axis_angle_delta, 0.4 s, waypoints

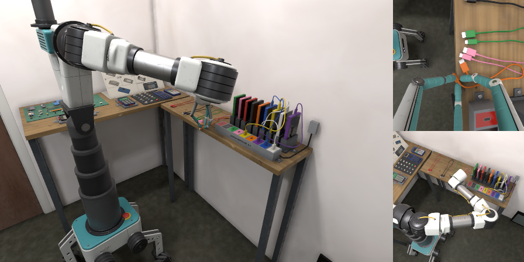R 501 -204 863, 16 15 -97, 82 -57 5, 10, tips 0 -13 200, 9 5 200, -10 4 199. Base. Camera -181 -922 1358, 58 66 -47, 75 -66 0

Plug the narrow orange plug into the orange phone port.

position: 0.0 0.2 -0.1; rotation: 0.03 -1.00 0.05 3.7; gripper: 0.7; thumb: 0.0 0.4 -0.1; index: -0.1 0.0 -0.1; middle: 0.1 0.1 0.0
base: 0.0 0.0 0.0
